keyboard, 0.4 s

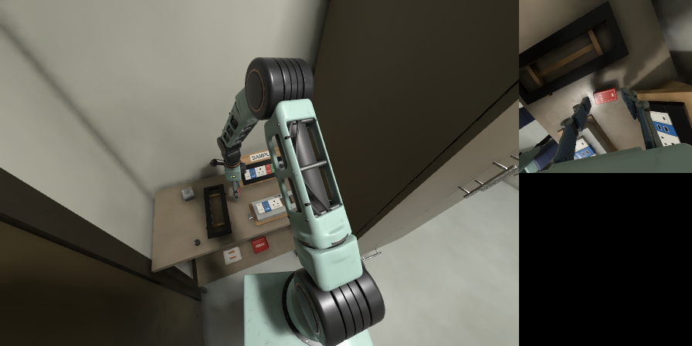R -108 670 485, 0 100 -1, -9 1 100, 69. Base. Camera 725, 0 75 66, 100 0 0

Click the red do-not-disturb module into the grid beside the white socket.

> f8 e1 x39
